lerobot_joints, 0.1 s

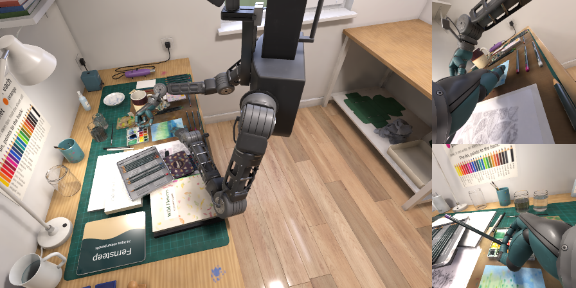R joints 36 11 -31 70 65 -55 10, 629 9 805, -23 67 -71, 94 33 0, 0, tips 19 36 106, 19 52 107, 6 45 63, -10 43 56. L joints 8 29 -48 115 14 -46 14, 423 -2 727, 19 -18 -97, -71 66 -25, 21, tips 55 -104 75, 24 -133 108, 5 -146 109, -15 -135 107. Torso joints 368. Base. Camera 23 804 1678, 18 -64 -75, -98 -22 -5
{"right_j1.pos": 36.2, "right_j2.pos": 11.4, "right_j3.pos": -31.2, "right_j4.pos": 69.6, "right_j5.pos": 64.9, "right_j6.pos": -55.0, "right_j7.pos": 10.4, "right_grip.pos": 0, "right_thumb_x.pos": 19.2, "right_thumb_y.pos": 35.7, "right_thumb_z.pos": 106.0, "right_index_x.pos": 19.4, "right_index_y.pos": 51.6, "right_index_z.pos": 107.2, "right_middle_x.pos": 6.4, "right_middle_y.pos": 45.3, "right_middle_z.pos": 62.7, "right_ring_x.pos": -10.2, "right_ring_y.pos": 43.4, "right_ring_z.pos": 55.9, "left_j1.pos": 7.9, "left_j2.pos": 28.9, "left_j3.pos": -48.0, "left_j4.pos": 114.9, "left_j5.pos": 14.4, "left_j6.pos": -46.4, "left_j7.pos": 13.8, "left_grip.pos": 22, "left_thumb_x.pos": 55.0, "left_thumb_y.pos": -103.8, "left_thumb_z.pos": 75.1, "left_index_x.pos": 24.3, "left_index_y.pos": -133.1, "left_index_z.pos": 108.0, "left_middle_x.pos": 4.6, "left_middle_y.pos": -145.9, "left_middle_z.pos": 109.5, "left_ring_x.pos": -15.5, "left_ring_y.pos": -134.8, "left_ring_z.pos": 107.5, "t1.pos": 368.2, "forward.pos": 0.0, "left.pos": 0.0, "turn_left.pos": 0.0}

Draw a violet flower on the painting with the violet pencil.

{"right_j1.pos": 32.1, "right_j2.pos": 13.5, "right_j3.pos": -31.0, "right_j4.pos": 74.9, "right_j5.pos": 64.4, "right_j6.pos": -54.8, "right_j7.pos": 12.1, "right_grip.pos": 0, "right_thumb_x.pos": 21.8, "right_thumb_y.pos": 51.1, "right_thumb_z.pos": 97.8, "right_index_x.pos": 22.4, "right_index_y.pos": 37.7, "right_index_z.pos": 96.3, "right_middle_x.pos": 6.4, "right_middle_y.pos": 45.4, "right_middle_z.pos": 62.8, "right_ring_x.pos": -10.2, "right_ring_y.pos": 43.5, "right_ring_z.pos": 55.9, "left_j1.pos": 8.6, "left_j2.pos": 28.5, "left_j3.pos": -48.6, "left_j4.pos": 113.9, "left_j5.pos": 15.3, "left_j6.pos": -49.2, "left_j7.pos": 13.6, "left_grip.pos": 6, "left_thumb_x.pos": 55.0, "left_thumb_y.pos": -103.9, "left_thumb_z.pos": 75.1, "left_index_x.pos": 24.3, "left_index_y.pos": -124.3, "left_index_z.pos": 115.0, "left_middle_x.pos": 4.4, "left_middle_y.pos": -144.2, "left_middle_z.pos": 111.0, "left_ring_x.pos": -15.4, "left_ring_y.pos": -131.6, "left_ring_z.pos": 110.1, "t1.pos": 367.6, "forward.pos": 0.0, "left.pos": 0.0, "turn_left.pos": 0.0}
